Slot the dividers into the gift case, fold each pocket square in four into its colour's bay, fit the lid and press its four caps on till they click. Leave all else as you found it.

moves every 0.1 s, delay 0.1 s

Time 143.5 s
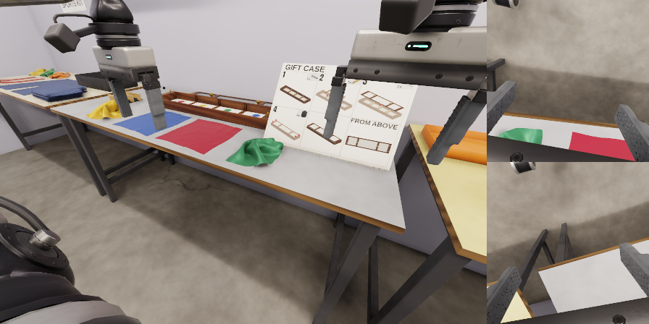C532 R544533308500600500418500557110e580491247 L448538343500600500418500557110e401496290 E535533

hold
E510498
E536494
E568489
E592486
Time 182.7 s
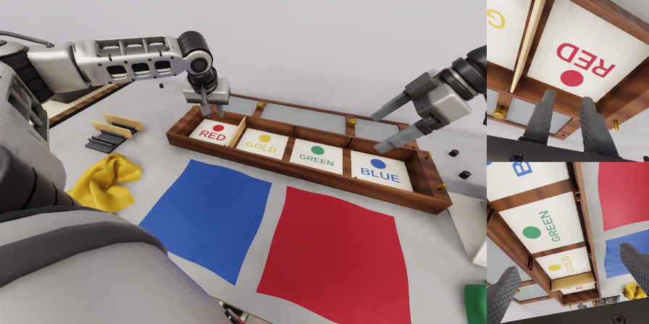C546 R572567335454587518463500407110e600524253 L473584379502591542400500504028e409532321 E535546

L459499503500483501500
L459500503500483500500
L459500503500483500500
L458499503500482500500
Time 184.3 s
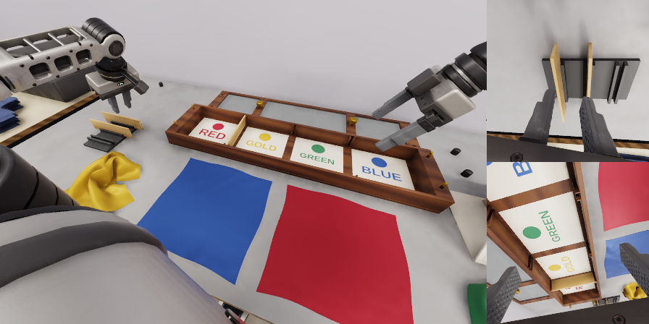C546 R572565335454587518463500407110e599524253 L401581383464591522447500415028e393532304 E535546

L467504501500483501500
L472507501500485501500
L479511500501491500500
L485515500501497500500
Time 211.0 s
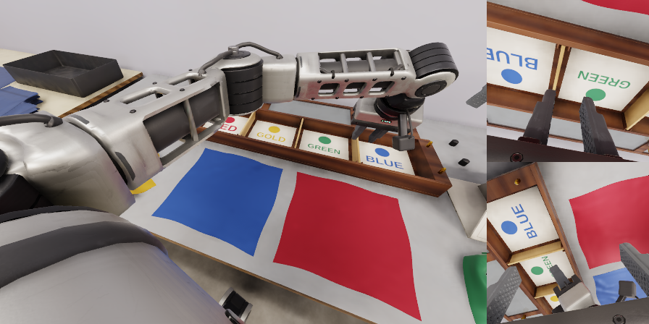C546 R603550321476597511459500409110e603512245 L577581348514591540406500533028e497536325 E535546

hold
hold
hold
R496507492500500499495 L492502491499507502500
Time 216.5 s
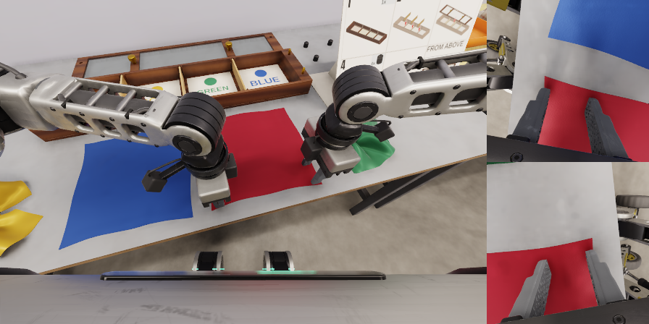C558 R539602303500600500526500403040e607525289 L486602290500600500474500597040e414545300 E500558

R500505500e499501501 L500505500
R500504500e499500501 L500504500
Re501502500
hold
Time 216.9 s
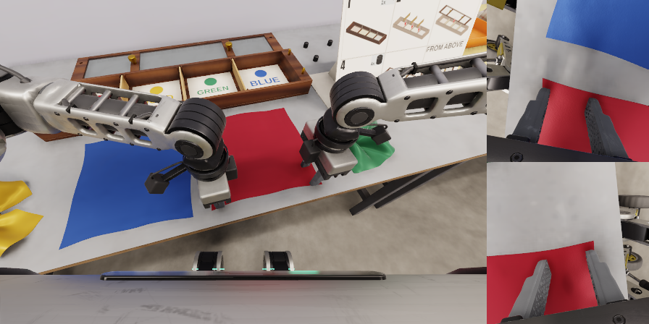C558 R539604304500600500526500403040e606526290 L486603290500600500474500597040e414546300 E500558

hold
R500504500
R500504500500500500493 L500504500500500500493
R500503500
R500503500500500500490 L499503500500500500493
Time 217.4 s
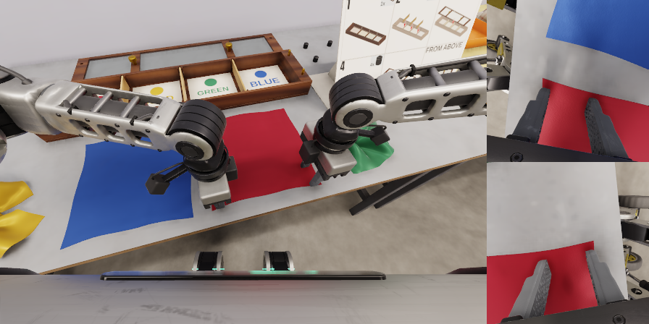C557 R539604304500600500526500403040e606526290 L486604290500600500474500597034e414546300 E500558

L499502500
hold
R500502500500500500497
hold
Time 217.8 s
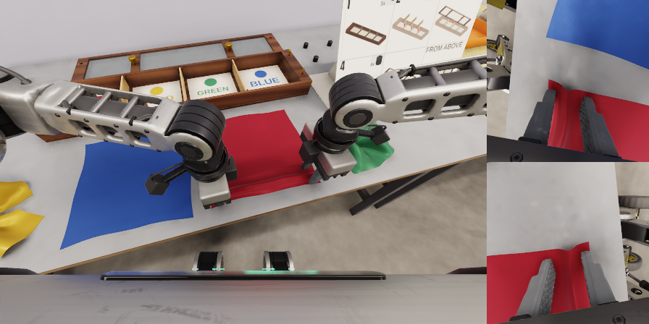C558 R539604304500600500526500403028e606526290 L486604290501600500474500597028e414546300 E500558

hold
R500502500500500500494 L499502500500500501494
hold
hold
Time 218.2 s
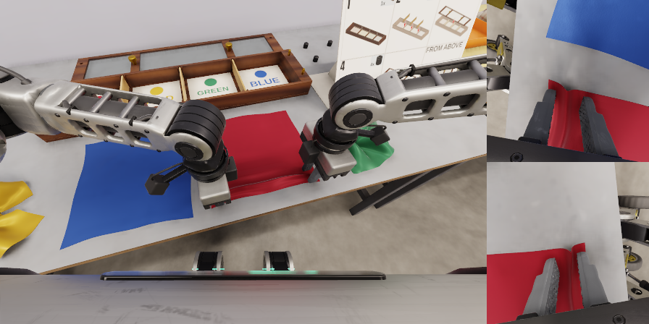C558 R539604303500600500526500403022e606526290 L486604290500600500474500597022e414546300 E500558

hold
R501503500500500500495 L500502500500500500494
hold
hold
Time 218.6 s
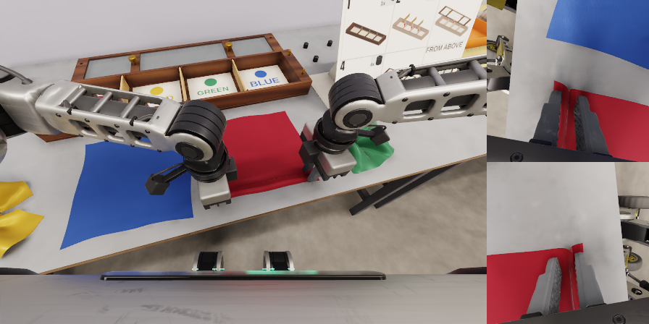C558 R539604304500600500526500403017e606526290 L486604290500600500474500597016e414546300 E500558

R501502500500500500494 L500502500500500500495
hold
hold
hold
R500503500500500500496 L499502500499500500496
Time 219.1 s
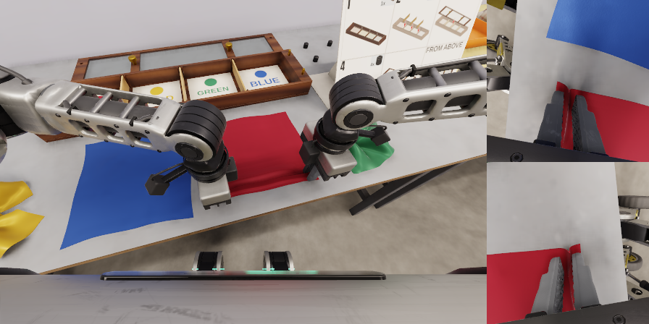C558 R539604303500600500526500403012e606526290 L486604290500600501474500597012e414546300 E500558

hold
hold
hold
R500502501500500500495 L500502501500499501495
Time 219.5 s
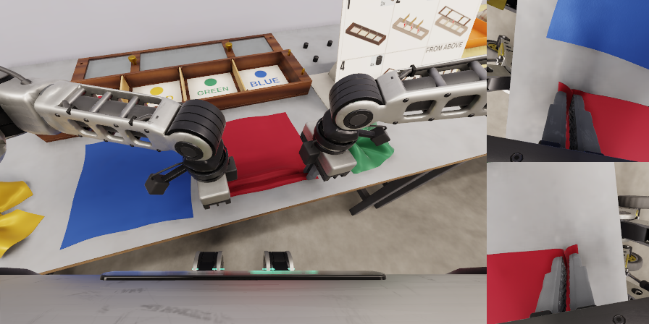C558 R539604303500600500526500403006e606526290 L486604290501600500474500597006e414546300 E500558

hold
L499502500500500500500
hold
hold
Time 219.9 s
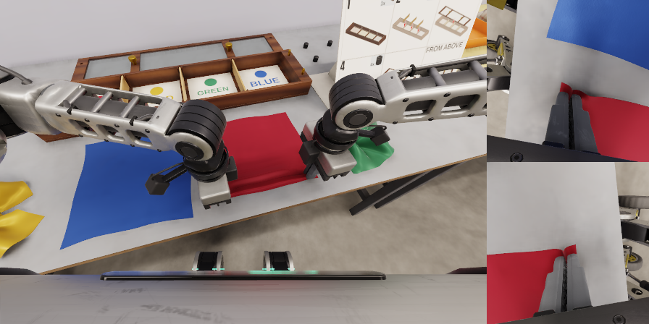C558 R539604304500600500526500403002e606526290 L486604290501600500474500597002e414546300 E500558

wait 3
R500492503497500499500 L499492503498500500500
R499481506495500499500 L498481506495500499500
R498477508495500499500 L498477508494500499500
R498480509494500498500 L498480509494500499500
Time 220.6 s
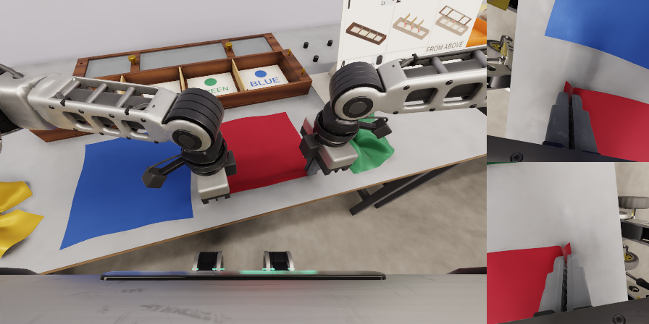C558 R539599305501600496526495404002e605523290 L485598291502600495474505596002e412543300 E500558

R498483512494500498500 L498483512495500498500
R497485514495500499500 L497485514495500498500
R496486515495500499500 L496487516494500499500
R496488517494500498500 L496488517494500499500
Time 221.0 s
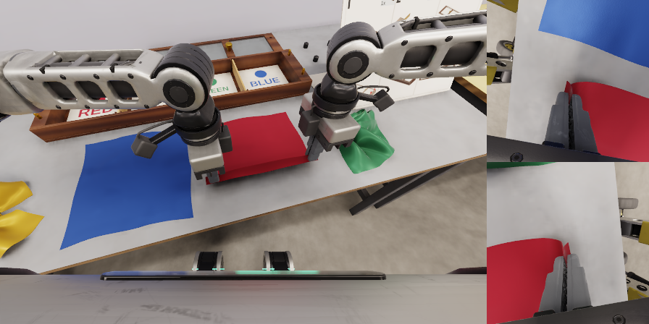C558 R538591311503599487526487404002e601520293 L484591297504599487474513596002e410540299 E500558

R496491519494500498500 L495490519495500499500
R496492520495500499500 L495492520495500499500
R495494520495500499500e483496510 L495495520495500498500
R495497520495500498500 L495497520495500498500e501497501
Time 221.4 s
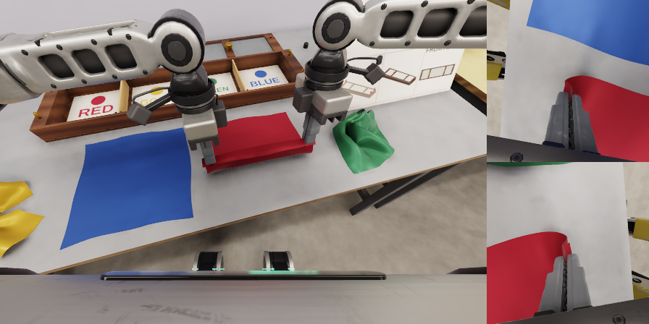C558 R536587319505598478525478406002e594519298 L482587305506598479475522594002e409539299 E500558

R495499521495500498500 L495499521494500499500
R496501521495500498500 L496501521495500499500
R496504520495500498500 L495504520495500499500
R495505519495500499500 L495505520495500499500
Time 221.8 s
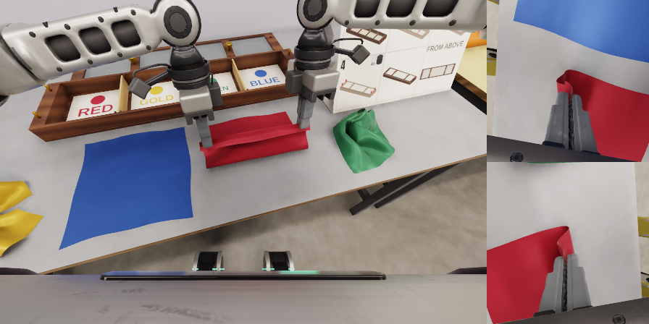C558 R533586328508595470525469408002e585520303 L480586315508595471475530592002e410538300 E500558

R496507519495500499500 L496507519495500499500
R497510518495500498500 L496509517495500498500
R497512516495500498500 L496512516495500498500
R497513515495500498500 L496513515495500499500
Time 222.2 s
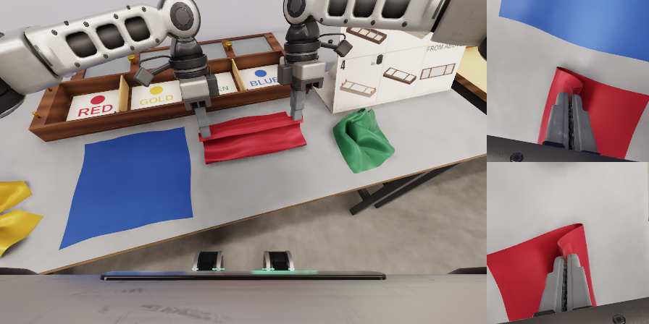C558 R532590336510592462524461411002e574525307 L478589323511592463476539589002e414541301 E500558

R497515513495500498500 L497515512494500499500
R498516511495500498500 L498516510494500499500
R498518508495500499500 L498518508495500499500
R499519506495500499500 L498518506496500499500
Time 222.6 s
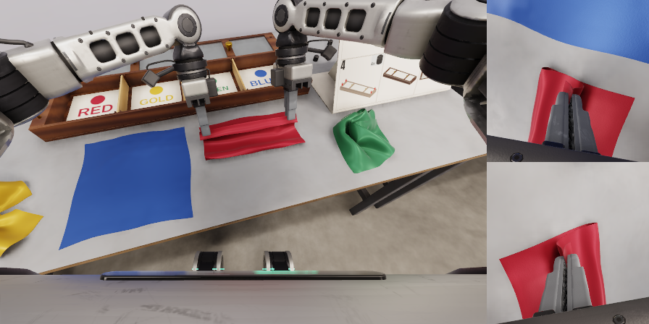C558 R530596342512588455523453415002e563532309 L477596328512588455477547585002e419544302 E500558

R500512503 L499512504
L500504501499500500500
hold
hold
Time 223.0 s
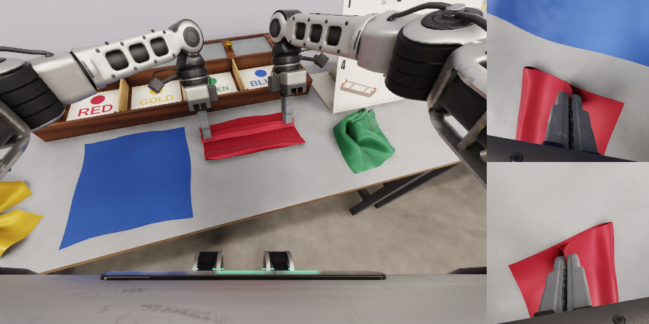C558 R530600343513587452522450416002e559535309 L476600329513587452478550584002e421546303 E500558

R499500504504500501513 L499500504505500501513
R498499507509500502527 L498499507510500502527
R497499508511500503500 L497499508511500503500
R497499508511500503515e517488498 L497499508511500503515
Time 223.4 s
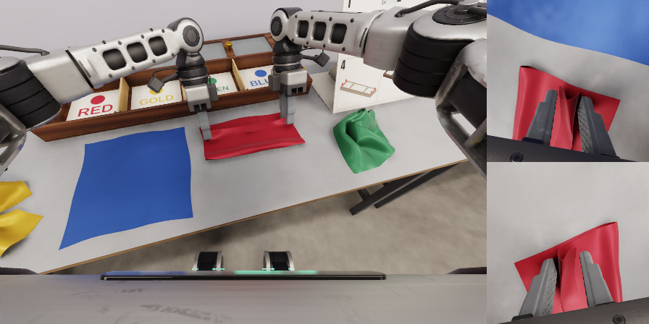C558 R530600345511591460523458412029e564533309 L476600331511591460477541588029e418544302 E500558

R497499509511500503500 L498499508511500503500e493492499
R498499508510500503500 L498499508510499503500e494490499
R499499505506500502500 L499499505506500502500
hold
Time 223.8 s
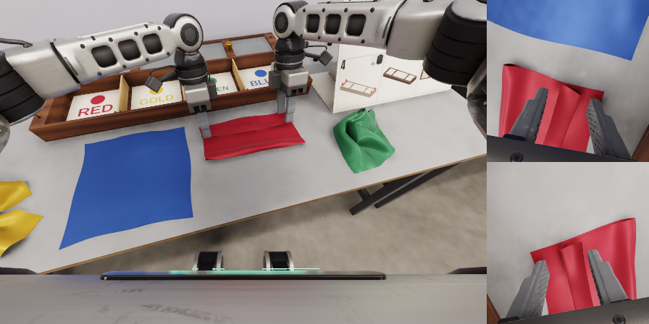C558 R529600348507596474525473407044e569529308 L475600334507596475475526593044e416542302 E500558

hold
L500500500
R499500499502500500503 L501500500501500500503
R494500495508500502500 L509500499507500502500
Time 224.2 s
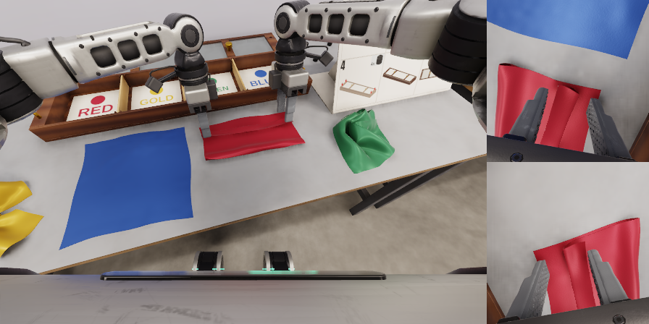C558 R528600348507597476525475406045e570529308 L475600335506597476475525593044e416542302 E500558

R488499490513500503505 L517499498513500503506
R485497487516500504500 L521497498516500504500
R485498488515499504500 L519498499516500504500
R491502492509500503500 L512502499510500502500
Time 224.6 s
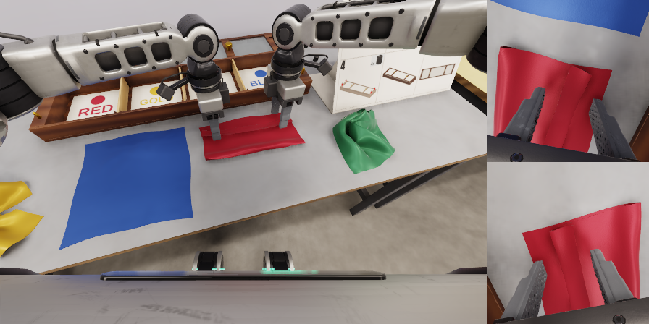C558 R523599343501600497526497404050e579524306 L483599334501600497474503597050e418540303 E500558

R496506497 L504506499
R499509500 L500509500
R500508501 L499508501
R499505506 L498505505
